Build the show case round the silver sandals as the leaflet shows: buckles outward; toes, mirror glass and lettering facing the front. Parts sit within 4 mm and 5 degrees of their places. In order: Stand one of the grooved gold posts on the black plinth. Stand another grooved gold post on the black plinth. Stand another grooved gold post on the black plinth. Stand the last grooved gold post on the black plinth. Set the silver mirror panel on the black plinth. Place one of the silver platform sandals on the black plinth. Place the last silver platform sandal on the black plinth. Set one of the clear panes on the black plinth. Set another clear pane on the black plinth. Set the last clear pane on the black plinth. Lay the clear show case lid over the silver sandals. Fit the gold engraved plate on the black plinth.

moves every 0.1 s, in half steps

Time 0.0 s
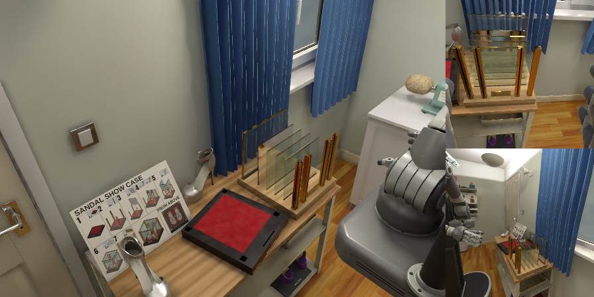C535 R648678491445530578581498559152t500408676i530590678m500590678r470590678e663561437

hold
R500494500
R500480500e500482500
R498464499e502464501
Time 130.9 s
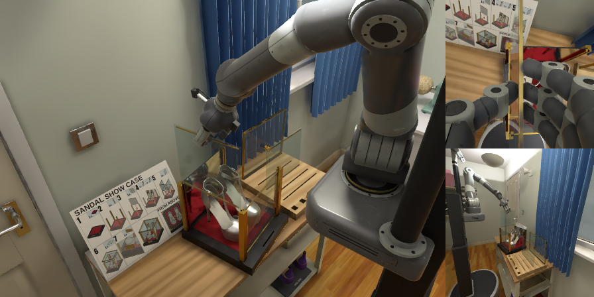C535 R482644471466586537561490578000t500488675i530510678m500509678r470509678e559531381

R507504509502500501500
R503508503
R502510501
R502510501
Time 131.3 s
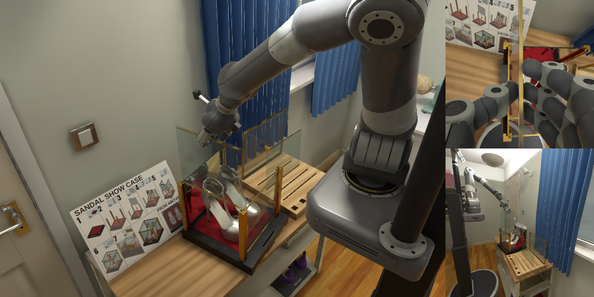C535 R482645472465586538561490578000t500488675i530510678m500509678r470509678e559530383

R502512501
R501514498
R501514498
R501516498t500519491i500490496m500490496
hold
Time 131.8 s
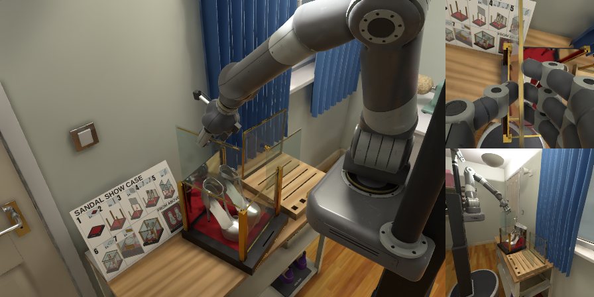C535 R482645472465585539561490578000t500489675i530510678m500510678r470509678e558530384

hold
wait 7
R501512498
R501508498
R500500500
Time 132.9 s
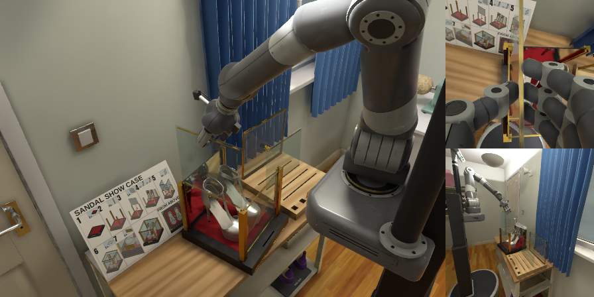C535 R482645472465586538561490578000t500488675i530510678m500510678r470509678e559530383

R502492501
R500484500e512496502
R501476498e514496497
R498480495e507502488
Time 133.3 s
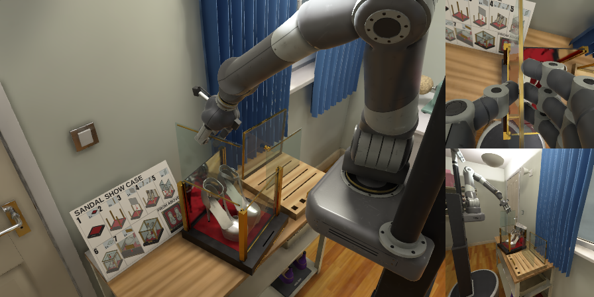C535 R482642472465586538561490578000t500488675i530510678m500510678r470509678e561530382

R491488488e499506485
R487496484e495508483
R485498482e495510483
R490498486e498508489
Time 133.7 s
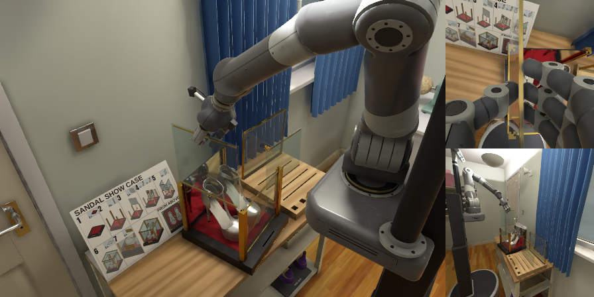C535 R479641468466586538561490578000t500488675i530510678m500510678r470509678e560531379

R495498492e500504494
Re499502497
hold
hold
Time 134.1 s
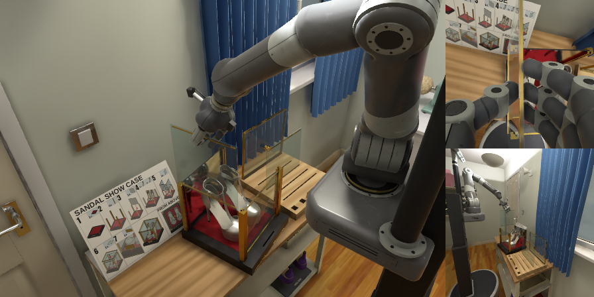C535 R479641468466586538561490578000t500488675i530510678m500510678r470509678e560532378

hold
hold
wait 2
R503500499
hold
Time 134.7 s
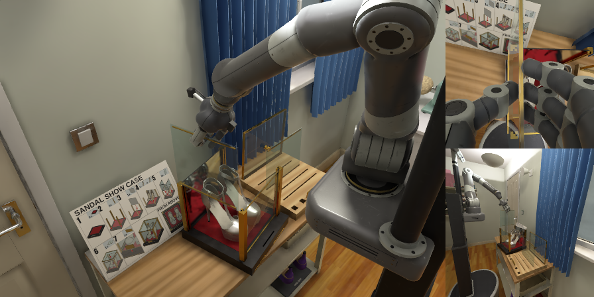C535 R479641468465586538561490578000t500488675i530510678m500510678r470509678e560532378

hold
hold
R501498503
R503500503
R506502506
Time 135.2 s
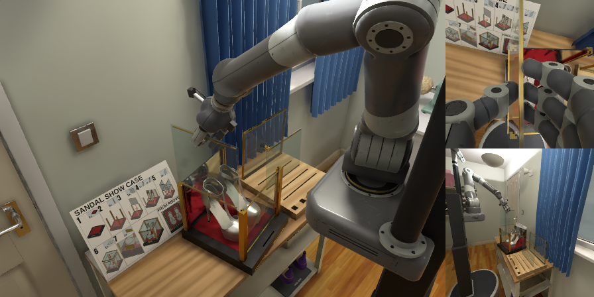C535 R479642468466586538561490578000t500488675i530510678m500510678r470509678e560532378

R511504510
R512506513
R512508513502498501500
R509510510
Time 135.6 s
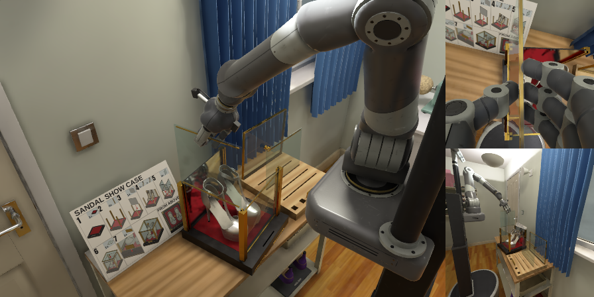C535 R482643471465585539560489579000t500488675i530510678m500510678r470509678e560530382

R504512506
R502512501
R500510500
R500510500
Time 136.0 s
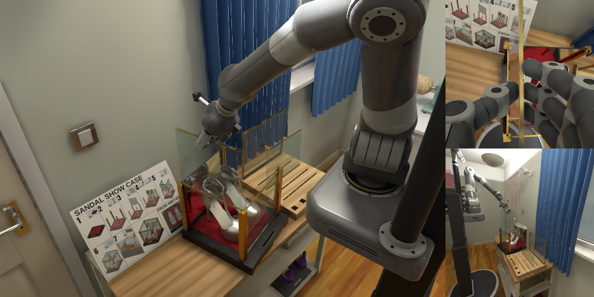C535 R482646471465585539561489579000t500488675i530511678m500510678r470509678e559530384

R502508501
hold
R500500500
hold
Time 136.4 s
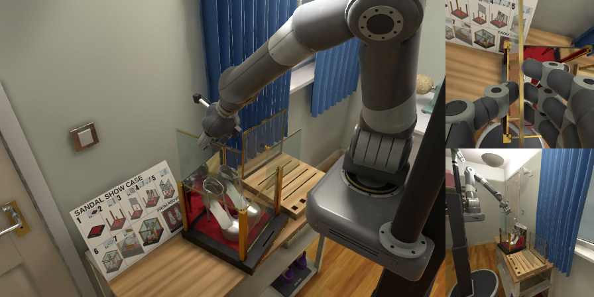C535 R482648471465585539561489579000t500488675i530511678m500510678r470509678e559529385

hold
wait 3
R501504498
R501514498
R499530497503500499500
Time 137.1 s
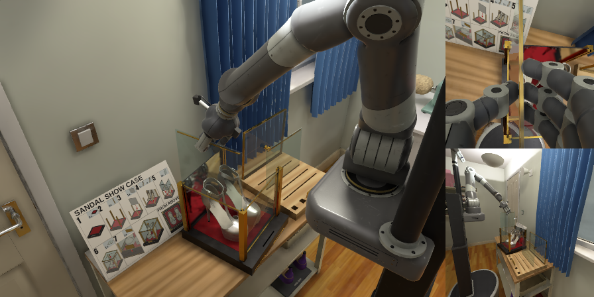C535 R482649471465585539560489579000t500488675i530510678m500510678r470509678e558529386

R497544497
R498556495503500499500
R499562497503500499500e458508534
R501554498
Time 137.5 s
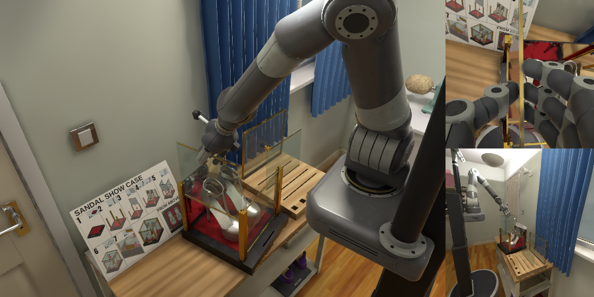C535 R481662470466585541561487578000t500488675i530511678m500510678r470509678e549531392

R501538498
R503528499
R504528501
R502528501500500500500
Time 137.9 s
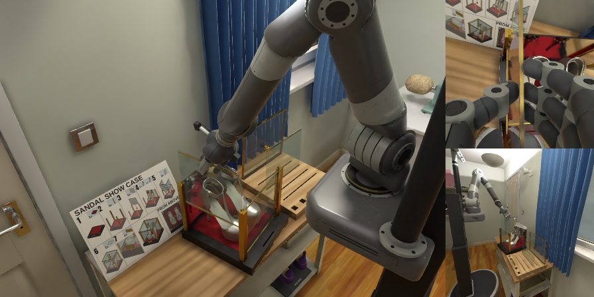C535 R481670470466585541561486578000t500488675i530511678m500510678r470509678e546530404

R500528500
R501534498
R503540499
R502542501
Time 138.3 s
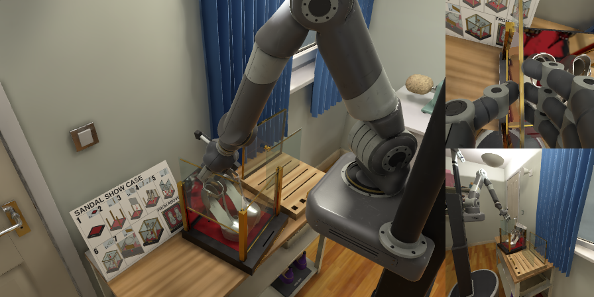C535 R481678470466585541561486578000t500488675i530511678m500510678r470509678e541532414

R500544500
R501558498
R501576498
R500584500
